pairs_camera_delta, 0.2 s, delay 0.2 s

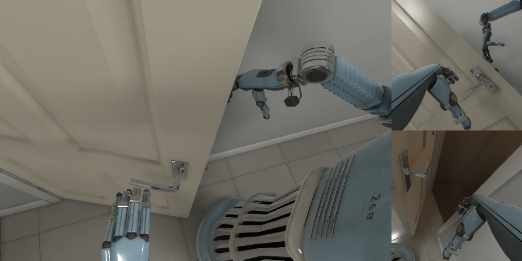R 145 -68 754, 12 67 73, -81 -35 47, 108, tips 16 23 126, 25 155 127, 7 155 127, -11 156 122, -28 156 103. L -118 201 549, -14 -8 99, -7 100 7, 108, tips 16 -23 127, 25 -155 127, 6 -155 127, -11 -156 123, -28 -156 103. Camera 1664, 7 -43 -90

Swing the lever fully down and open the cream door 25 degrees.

done
